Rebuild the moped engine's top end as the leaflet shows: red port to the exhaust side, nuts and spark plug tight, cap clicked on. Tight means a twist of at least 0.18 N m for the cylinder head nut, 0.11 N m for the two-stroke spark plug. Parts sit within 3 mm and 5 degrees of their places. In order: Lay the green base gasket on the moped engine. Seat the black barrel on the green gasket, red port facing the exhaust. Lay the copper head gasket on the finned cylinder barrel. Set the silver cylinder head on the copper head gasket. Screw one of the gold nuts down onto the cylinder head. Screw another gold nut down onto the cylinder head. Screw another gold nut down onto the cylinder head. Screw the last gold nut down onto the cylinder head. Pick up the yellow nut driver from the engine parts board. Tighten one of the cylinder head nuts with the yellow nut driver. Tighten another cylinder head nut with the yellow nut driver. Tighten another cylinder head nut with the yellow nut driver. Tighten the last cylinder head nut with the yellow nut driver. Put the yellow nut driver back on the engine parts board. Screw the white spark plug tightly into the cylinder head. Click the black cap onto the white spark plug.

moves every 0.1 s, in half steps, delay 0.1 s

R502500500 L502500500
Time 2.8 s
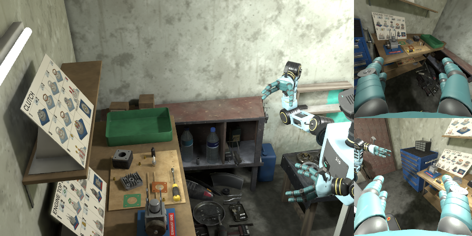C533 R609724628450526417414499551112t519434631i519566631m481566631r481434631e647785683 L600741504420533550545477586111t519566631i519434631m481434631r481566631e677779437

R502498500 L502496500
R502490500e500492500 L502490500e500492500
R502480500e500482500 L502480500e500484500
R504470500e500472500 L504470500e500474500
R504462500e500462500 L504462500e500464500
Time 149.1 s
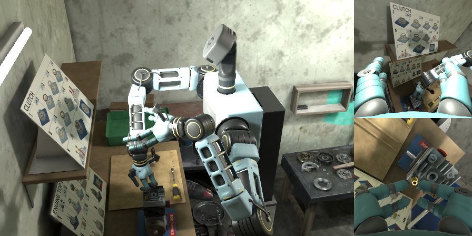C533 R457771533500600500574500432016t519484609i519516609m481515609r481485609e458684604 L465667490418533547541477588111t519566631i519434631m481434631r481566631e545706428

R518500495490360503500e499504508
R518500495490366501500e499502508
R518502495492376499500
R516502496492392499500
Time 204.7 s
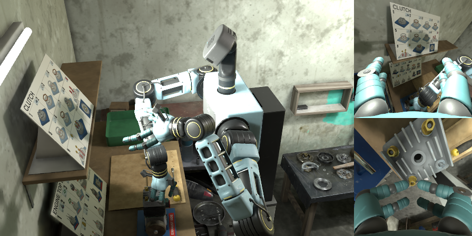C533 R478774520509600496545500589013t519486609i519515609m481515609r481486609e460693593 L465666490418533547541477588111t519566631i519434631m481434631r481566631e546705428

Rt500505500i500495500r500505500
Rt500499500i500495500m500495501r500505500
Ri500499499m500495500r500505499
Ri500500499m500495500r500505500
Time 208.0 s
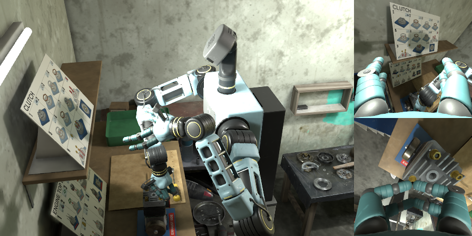C533 R478774525507600505440500580000t519491608i519508608m481506608r481495607e461706596 L465666490418533547541477588111t519566631i519434631m481434631r481566631e546705428

hold
R504502501500504498500
hold
hold
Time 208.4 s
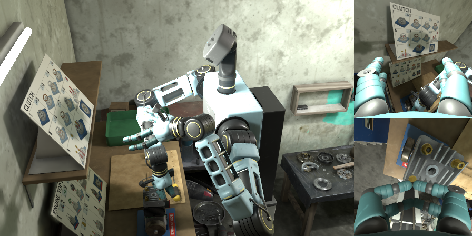C533 R478774524508600504456500590000t519491608i519508608m481506608r481495607e461707596 L465666490418533547541477588111t519566631i519434631m481434631r481566631e546705428

R504500501500490500500t500505496i500491493m500492494r500507494
R503500504500474500500t500502499i500497498m500497498r500503498
R499500508500434500500t500499500i500501500m500501500r500499500
R494500513500394498500t500496500i500503500m500503500r500497500e497480490
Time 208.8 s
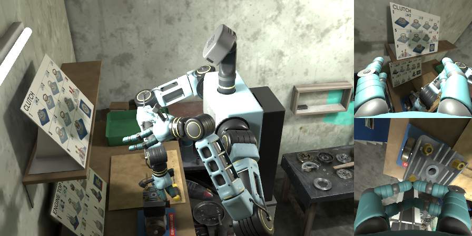C533 R478774524508600505450500586001t519491608i519508608m481506608r481495608e461707596 L465666490418533547541477588111t519566631i519434631m481434631r481566631e546705428

R486500514500364500500t500494500i500505500m500505500r500495500
R482500513502350500500i500506500m500506500r500493500
R479500509502346500500t500498501i500506501r500494501
R479498505502346500500i500503501m500504501e497474490
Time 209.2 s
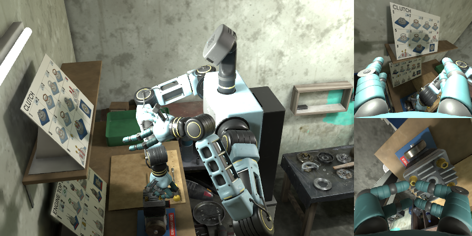C533 R476775526503600509405500531012t519486608i519513608m481512608r481489608e461703595 L465666490418533547541477588111t519566631i519434631m481434631r481566631e546705428

R478498501500346500500e497472490
R479498497500346500500r500498500e497472492
R480498491500346500500e497474494
R484500484500346500500r500499500e499480492
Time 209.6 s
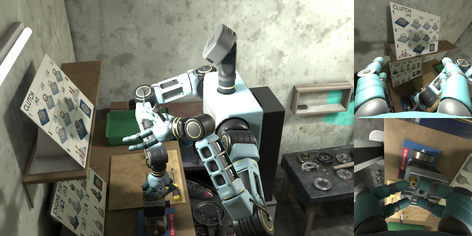C533 R472774526496600509410500457014t519486609i519515609m481514609r481486609e460699594 L465666490418533547541477588111t519566631i519434631m481434631r481566631e546705428

R487500482500346500500e499482492
R493500479500346500500e499482494
R499498478500346500500e499486496
R503498477500346500500e499484496
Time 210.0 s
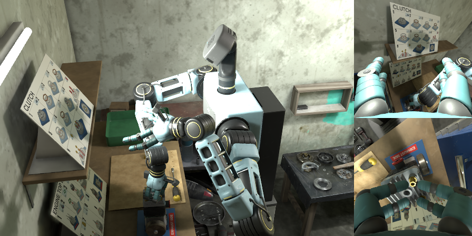C533 R469775522491600501485500401014t519486609i519515609m481514609r481485609e460695593 L465666490418533547541477588111t519566631i519434631m481434631r481566631e546705428

R509500478500346500500
R513500480500346500500
R518498483500346500500
R521498489500346500500e500492498
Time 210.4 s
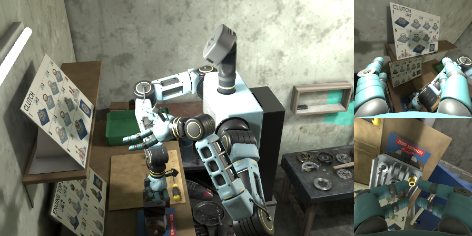C533 R471775518493600494565500424014t519486609i519515609m481514609r481485609e460694592 L465666490418533547541477588111t519566631i519434631m481434631r481566631e546705428

R523498493498346500500e500492498
R526500498498346500500
R527500504498346500500
R525500508500346500500
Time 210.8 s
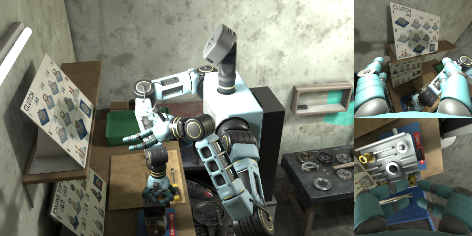C533 R474775517499600491599500490014t519486609i519515609m481514609r481485609e460693592 L465666490418533547541477588111t519566631i519434631m481434631r481566631e546705428

R524500513500346500500e500498500
R520500515500354500500
R514498514500394500500
R509498509500440500500
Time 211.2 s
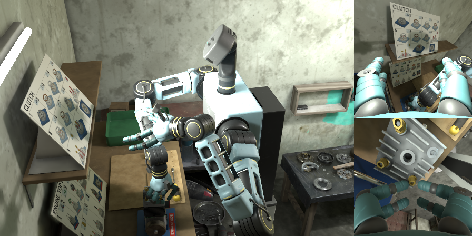C533 R478775518506600493573500568014t519486609i519515609m481514609r481485609e460693592 L465666490418533547541477588111t519566631i519434631m481434631r481566631e546705428

hold
hold
hold
hold
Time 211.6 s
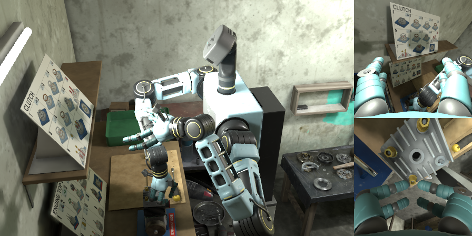C533 R479775519508600495553500585014t519486609i519515609m481514609r481485609e460693592 L465666490418533547541477588111t519566631i519434631m481434631r481566631e546705427

Rt500505500i500495500m500495500r500505500
hold
Rt500505500i500495500m500495500
Rt500500499i500495500m500495500r500505500
Rt500499500i500499500m500495500
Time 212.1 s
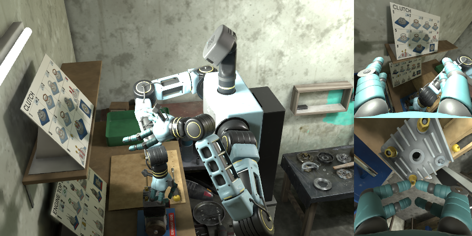C533 R479775519508600495553500585005t519490609i519511609m481510609r481490609e460693592 L465666490418533547541477588111t519566631i519434631m481434631r481566631e546705427

Rm500495500r500505501
Rt500502499i500497498m500499499r500501499
R500500502t500504498i500495497m500497497r500503497
R498500498500526500500
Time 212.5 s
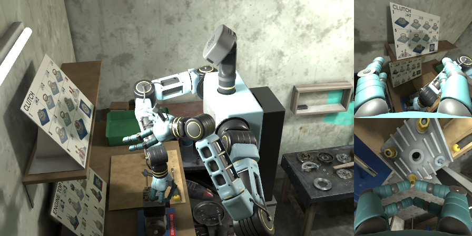C533 R479775519508600495553500585003t519490609i519509609m481506609r481493609e460693592 L465666490418533547541477588111t519566631i519434631m481434631r481566631e546705428

R491500495500572500500
R484502490500616500500e500498500
R478502491498642500500i500496498m500497498r500503498
R475502496498654500500t500502499m500496497
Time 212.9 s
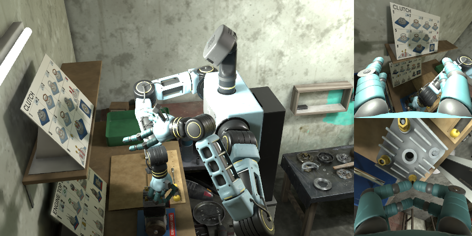C533 R477774517505600493582500558001t519491608i519508608m481506608r481493608e460694592 L466666490418532547541477588111t519566631i519434631m481434631r481566631e546705428

R474502500498656500500t500503499i500495498r500504498
R475502506500658500500t500503498i500494497m500495496r500505497e500504502
R475502512500658500500e501502496
R478502517500658500500t500504497i500493496m500494496r500506496e501502496
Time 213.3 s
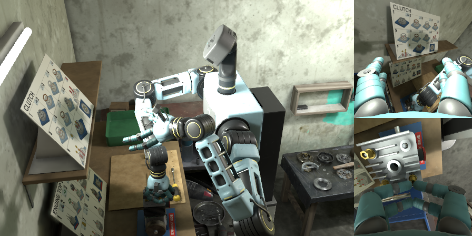C533 R473774516498600491597500475001t519491608i519508608m481506608r481494608e460694592 L465667490418533547541477588111t519566631i519434631m481434631r481566631e546705427

R483502523498658500500e500504500
R488502526498656500500t500505497i500492495m500493495r500507495
R492502527500656502500
R498502531500656500500t500506496i500491494m500492494r500508494
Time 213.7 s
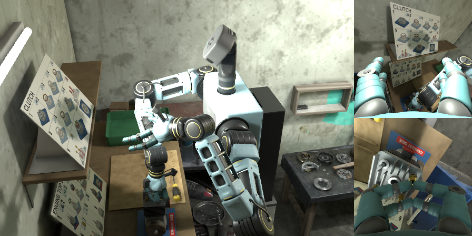C533 R469774519492600496543500410001t519491608i519508608m481505608r481494608e460694593 L465667490418533547541477588111t519566631i519434631m481434631r481566631e546705428

R504502530500658502500e502516500
R510502529500658502500t500507495i500490493m500491493r500509493e502514500
R516502526500658502500e502516502
R519502521500656500500i500488492m500490492r500510492e503522504
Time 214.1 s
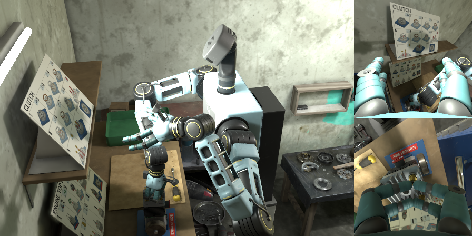C533 R469774524491600504458500409001t519491608i519508608m481505608r481495608e460696593 L465666490418533547541477588111t519566631i519434631m481434631r481566631e546705428

R525502519500656500500e503524504
R526502512500656500500e503524506
R529502508500658500500e504526501
R529502502502658500500
